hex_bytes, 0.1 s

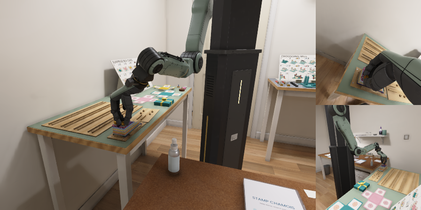R -138 267 661, -1 100 0, -83 -1 55, 7, tips 18 43 148, 31 69 151, 7 68 149, -13 51 68. Base. Camera 342, 0 30 95, 100 1 0

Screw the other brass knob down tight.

7FE8007E380180066DEA28008008008018118017FE810800800800800800800800
